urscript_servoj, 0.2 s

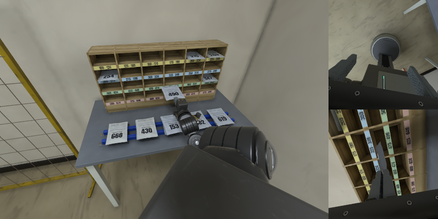R joints -30 45 5 128 60 -37 107, 390 -636 960, 72 -70 0, 0 0 -100, 3. L joints 162 20 -100 114 -72 68 -170, 300 119 1289, 0 0 -100, 0 -100 0, 110. Torso joints 694. Base. Head -57 39. Camera 97 -72 1401, 43 -65 -63, -83 -55 0
servoj([-0.5180, 0.7823, 0.0840, 2.2294, 1.0545, -0.6490, 1.8747]) # right
rq_move(248) # right
servoj([2.8249, 0.3539, -1.7392, 1.9909, -1.2579, 1.1811, -2.9742]) # left
rq_move(0) # left
set_torso([0.694])
set_base([0.000, 0.000, 0.0000])
set_head([-0.9863, 0.6797])

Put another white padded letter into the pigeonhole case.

servoj([-0.6931, 0.8915, 0.2038, 2.1839, 1.0043, -0.6547, 2.0928]) # right
rq_move(255) # right
servoj([2.8256, 0.3538, -1.7416, 1.9897, -1.2593, 1.1813, -2.9783]) # left
